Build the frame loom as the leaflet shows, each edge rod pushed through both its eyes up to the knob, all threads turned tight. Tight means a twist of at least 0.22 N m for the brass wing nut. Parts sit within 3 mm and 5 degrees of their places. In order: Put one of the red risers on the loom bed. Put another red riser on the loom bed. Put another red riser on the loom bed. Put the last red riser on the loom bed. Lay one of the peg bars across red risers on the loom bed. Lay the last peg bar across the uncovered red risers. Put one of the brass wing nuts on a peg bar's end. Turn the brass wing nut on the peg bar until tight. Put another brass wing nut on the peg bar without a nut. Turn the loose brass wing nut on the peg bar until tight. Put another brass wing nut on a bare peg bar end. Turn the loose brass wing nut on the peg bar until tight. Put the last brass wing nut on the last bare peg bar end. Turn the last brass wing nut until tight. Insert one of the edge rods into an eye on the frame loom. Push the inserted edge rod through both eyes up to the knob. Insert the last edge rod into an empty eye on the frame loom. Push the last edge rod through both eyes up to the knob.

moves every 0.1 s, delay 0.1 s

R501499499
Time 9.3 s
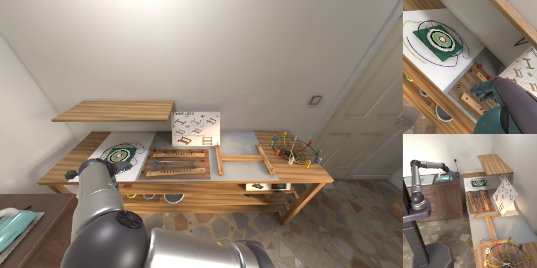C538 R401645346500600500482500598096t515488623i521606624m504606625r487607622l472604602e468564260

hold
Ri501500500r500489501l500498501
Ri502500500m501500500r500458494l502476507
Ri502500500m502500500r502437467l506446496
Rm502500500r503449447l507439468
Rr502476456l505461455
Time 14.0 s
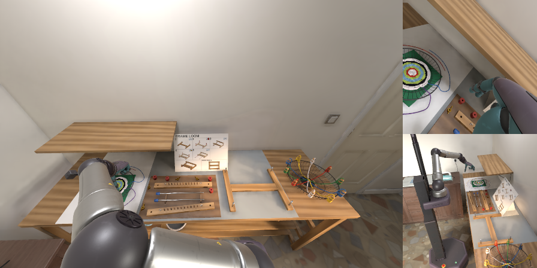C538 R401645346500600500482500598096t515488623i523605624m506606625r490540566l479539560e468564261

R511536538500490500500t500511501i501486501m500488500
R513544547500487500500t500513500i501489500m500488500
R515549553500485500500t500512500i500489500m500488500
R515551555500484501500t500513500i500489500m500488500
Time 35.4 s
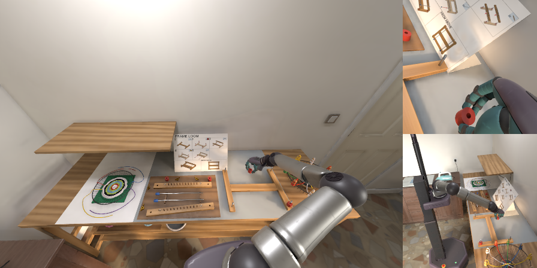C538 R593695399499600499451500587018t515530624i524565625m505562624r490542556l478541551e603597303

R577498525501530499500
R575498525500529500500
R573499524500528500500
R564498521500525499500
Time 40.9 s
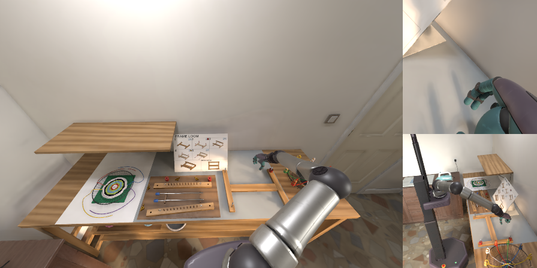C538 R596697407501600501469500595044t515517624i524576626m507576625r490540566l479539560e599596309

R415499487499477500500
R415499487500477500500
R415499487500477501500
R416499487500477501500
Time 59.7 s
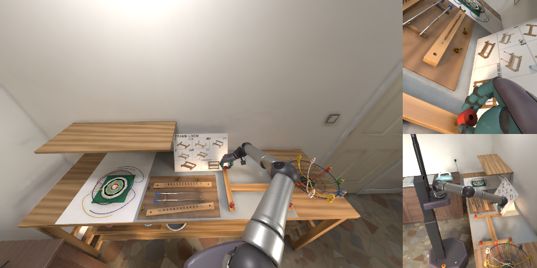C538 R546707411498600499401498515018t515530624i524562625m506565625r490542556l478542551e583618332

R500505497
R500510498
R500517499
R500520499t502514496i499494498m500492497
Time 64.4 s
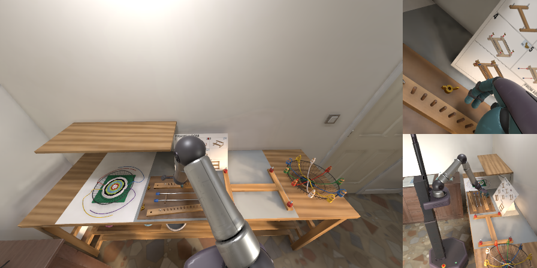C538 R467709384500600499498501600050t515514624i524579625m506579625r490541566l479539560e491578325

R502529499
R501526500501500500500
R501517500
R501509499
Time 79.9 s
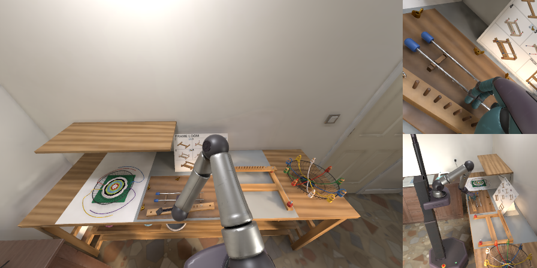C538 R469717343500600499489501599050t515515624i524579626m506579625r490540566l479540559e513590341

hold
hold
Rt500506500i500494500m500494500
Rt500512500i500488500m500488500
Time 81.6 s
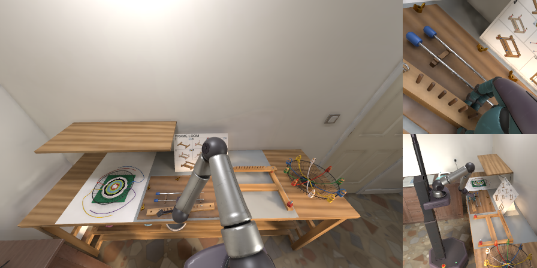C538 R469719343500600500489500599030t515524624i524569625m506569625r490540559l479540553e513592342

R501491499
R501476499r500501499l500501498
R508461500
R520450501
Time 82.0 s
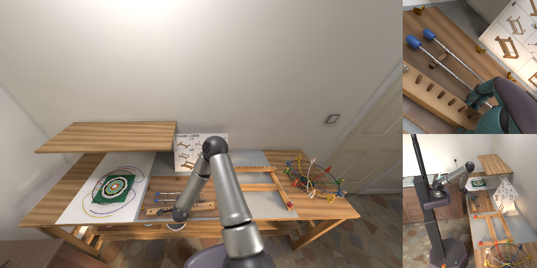C538 R469714343500600500489500599030t515524624i524569625m506569625r490541557l478542551e514587339

R536450501500501500500r500501499e539447477
R550456501e547450474
R560467502500502500500e552459476
R566478502
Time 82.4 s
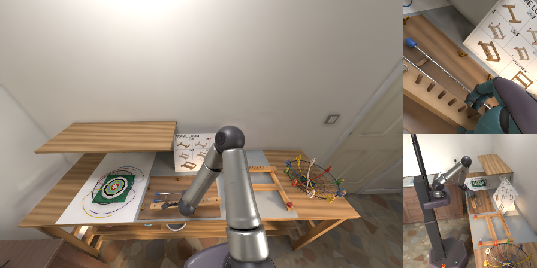C538 R482699344500600500490500600030t515524624i524569625m506569625r490542556l478542551e528571332

R570487502500502500500
R571493502
R572496502500502500500
R572497502e558492476
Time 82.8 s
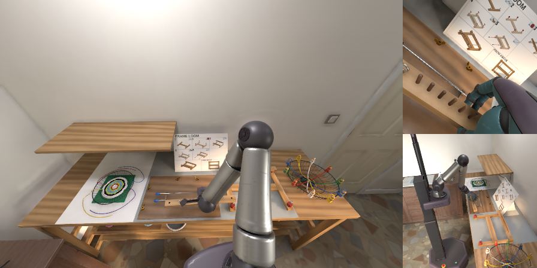C538 R505696345500600500492500600030t515524624i524569625m505569625r490542556l478542551e545564325

R572498502500502500500
R572498502
R572498502500502500500
R572498502
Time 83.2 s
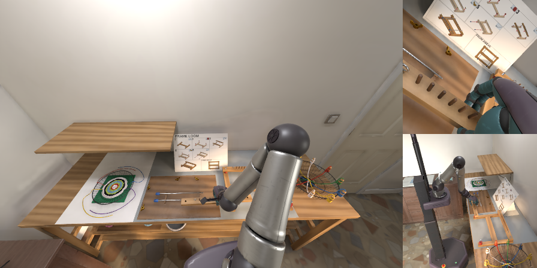C538 R528696346500600500494500600030t515524624i524569625m505569625r490542556l478542551e563562315

R572498502
R572498502500501500500t502532488m500483494r499501500
R572498502500502500500e546502452
R572498502e544505450
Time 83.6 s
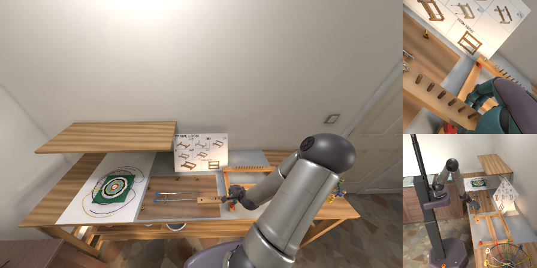C538 R551696347499600499495500600030t515524624i524569625m506569625r490543556l478542551e578561301

R570498501500502500500e541508450
R566498501e536510451
R558498501
R547498501501501499500
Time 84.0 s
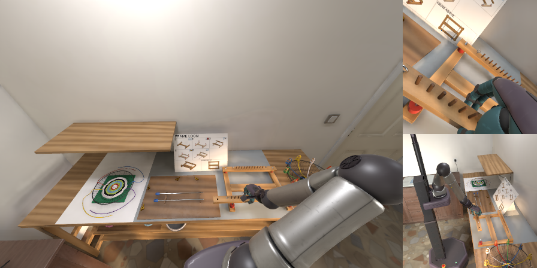C538 R572695348499600499497501600030t514524624i524569625m506569625r490543556l478542551e591564286

R532498501
R517498500
hold
R500498500500500500500
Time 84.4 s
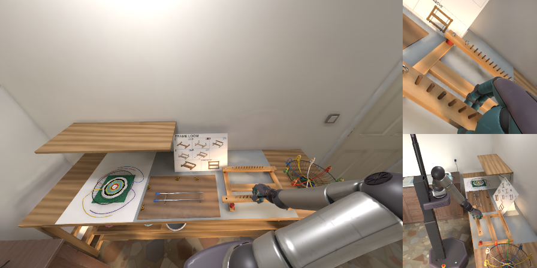C538 R581695348500600500498500600030t514524624i524569625m506569625r490543556l478542551e595566279

hold
R499499499
R501500499
R511504499500501500500
R521508499501502500500
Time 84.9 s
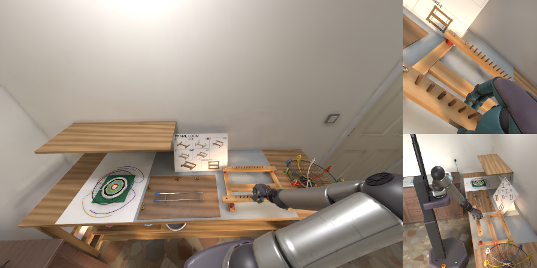C538 R581695348500600500498500600030t514524624i524569625m506569625r490543556l478542551e595566279

R528511499
R528512499502502500500
R521513499
R512512499
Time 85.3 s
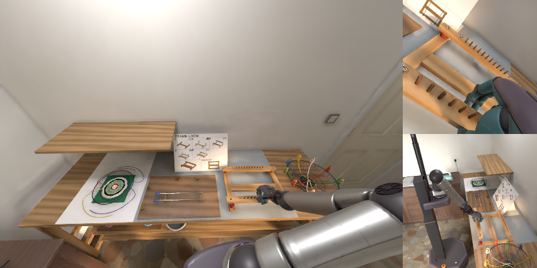C538 R589699348500600501500499600030t514524624i524569625m506569625r490543556l478542551e601573274

R505508500
R501504499
hold
hold
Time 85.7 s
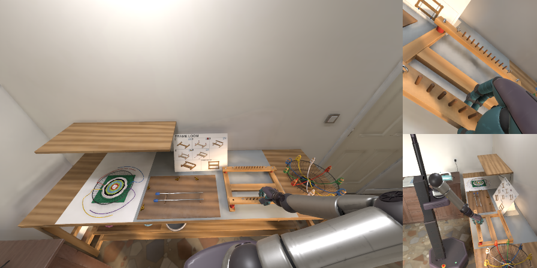C538 R592702348500600502500498600030t514524624i524569625m506569625r490543556l478542551e603575274

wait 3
R498499499
R497499499
hold
Rt504532488m499482493
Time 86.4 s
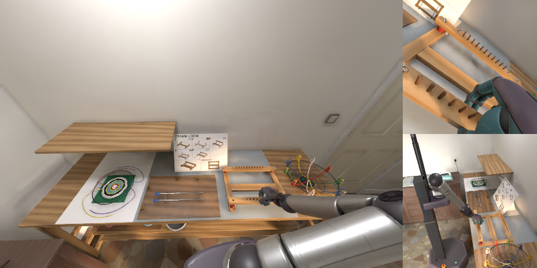C538 R591702348500600502500498600030t514524624i524569625m506569625r490543556l478542551e603575275

hold
hold
R501500500
R502501500500499500500
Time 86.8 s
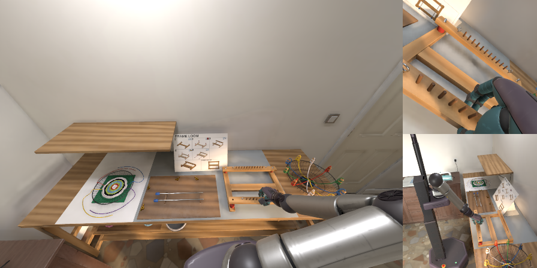C538 R591702348500600502500498600030t515524624i524569625m505569625r490543556l478542551e603575275

R503501500
hold
R500501499
R499503499
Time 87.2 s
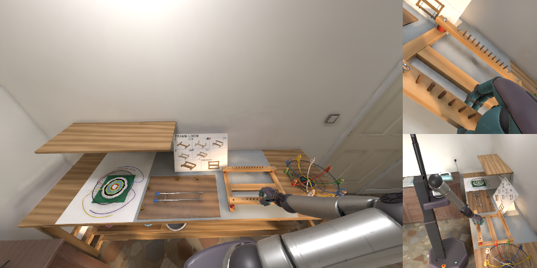C538 R592702348500600502499498600030t515524624i524569625m505569625r490543556l478542551e604576274

R499506500
R499507500
hold
R499506499500500500500
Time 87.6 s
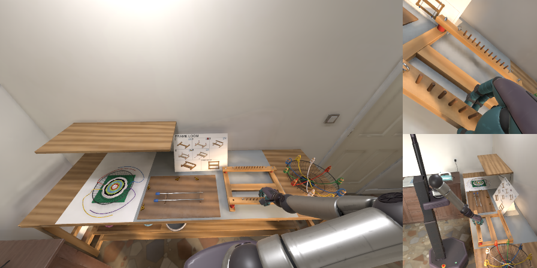C538 R592703349500600502499498600030t515524624i524568625m505568625r490543556l478542551e604577275

hold
R499506499500500500500
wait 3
R499499499
R499493499
R499492499
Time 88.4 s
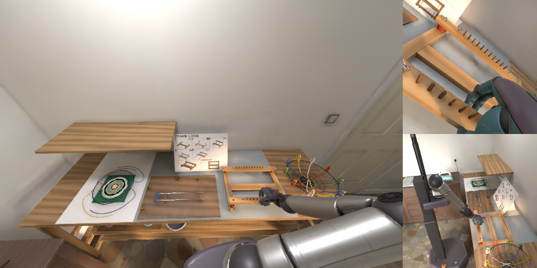C538 R592703348500600502499498600030t515524624i524568625m505568625r490543556l478542551e604576274

hold
hold
hold
hold
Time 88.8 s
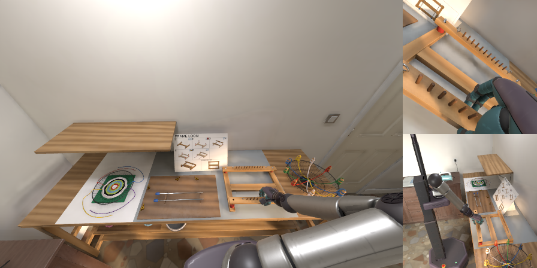C538 R592701348500600502499498600030t515524624i524568625m505568625r490543556l478542551e603575274

R500501500500499500500
R501502500500498500500
hold
R500501499500498500500
R499502499
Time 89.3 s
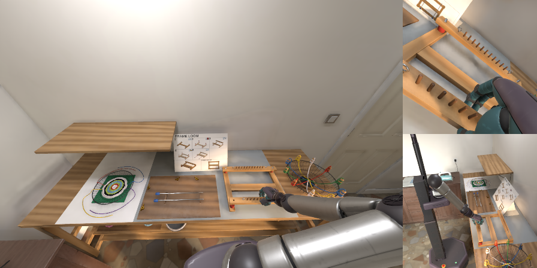C538 R592702348500600502498498600030t515524624i524568625m505568625r490543556l478542551e604577273

R499504499
R499506499
R499507500
hold
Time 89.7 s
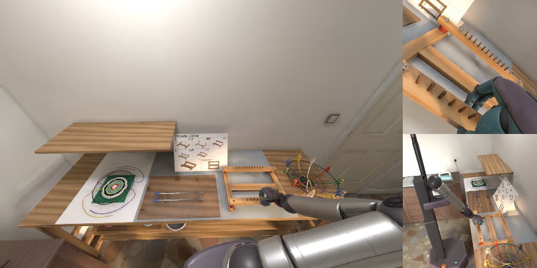C538 R593703348500600502497498600030t515524624i524568625m505568625r490543556l478542551e605578273

R499506499
hold
hold
R495497499
R489488499
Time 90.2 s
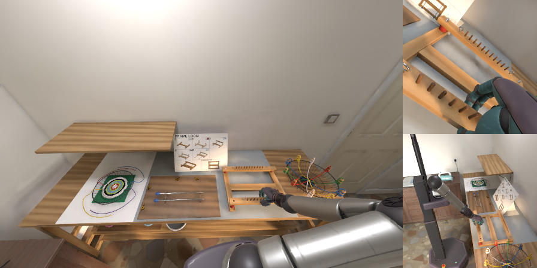C538 R593703348500600502497498600030t515523624i523568625m505568625r490543556l478542551e605578273

R478481499
R469475499t502533488i499484495m500484493
R468478499500500500500
R473483499
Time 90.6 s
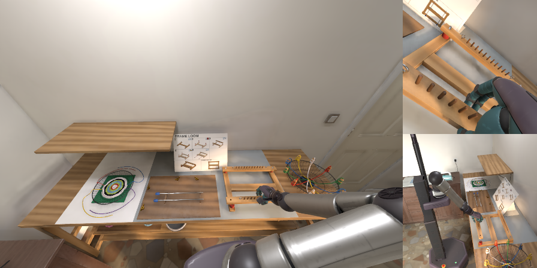C538 R584697348500600502497498600030t514524624i524568625m506569625r490543556l478542551e599570276

R484490499
R492495499
hold
R499499499
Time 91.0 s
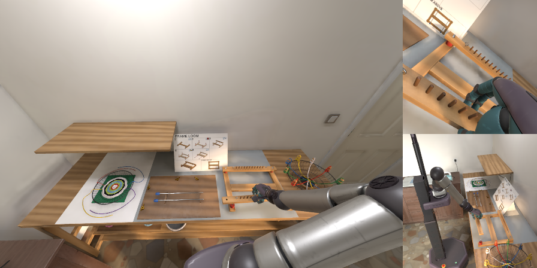C538 R580695348499600502497498600030t514524624i525568625m506569625r490543556l478542551e595566278

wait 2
R511504499500501500500t504533488
R523508500500503500500
R532512500500504500500
R532513500500504500500
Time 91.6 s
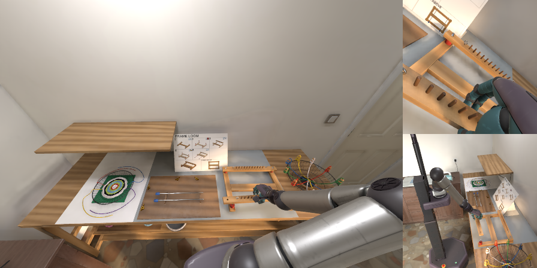C538 R585696348499600502499498600030t514524624i525568625m506569625r490543556l478542551e599570276

R523514499
R513513499
R505509499
Rt505533488i497484495
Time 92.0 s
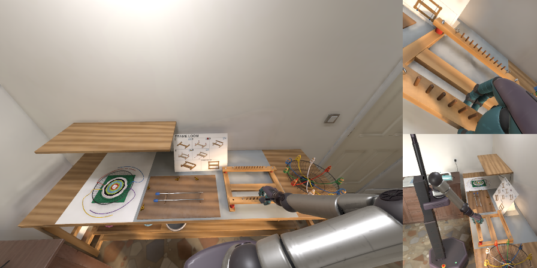C538 R592701348499600502501498600030t514524624i525568625m506569625r490543556l478542551e602575274

hold
hold
hold
R499500500
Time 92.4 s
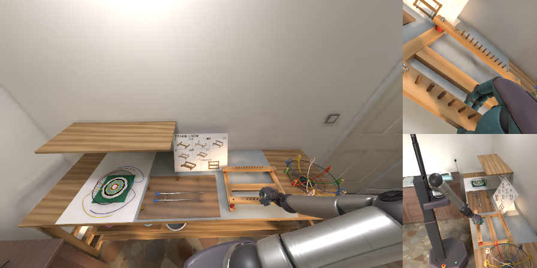C538 R592702348499600502501498600030t515523624i524568625m506568625r490543556l478542551e603575275

R499501500501499499500
R500504500
R500505500
R500507500500500500500
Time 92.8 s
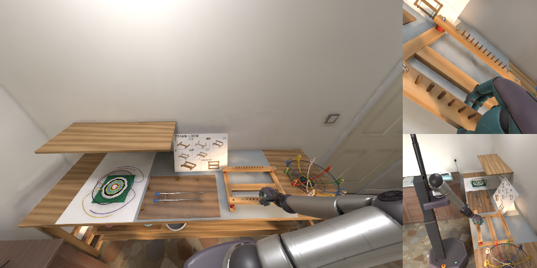C538 R592703348500600502500498600030t515523624i524568625m506568625r490543556l478542551e603576275

R499506500
R499507499
hold
hold
hold
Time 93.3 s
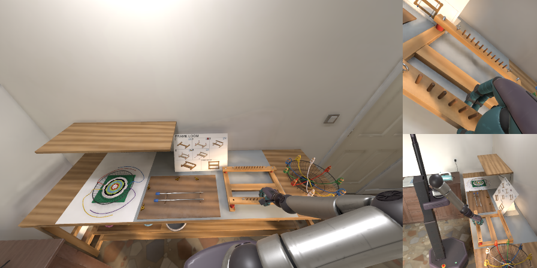C538 R593703349500600503500497600030t515523624i524568625m506568625r490543556l478542551e604577276

R499499499
R499493499
R499493499
R499493500
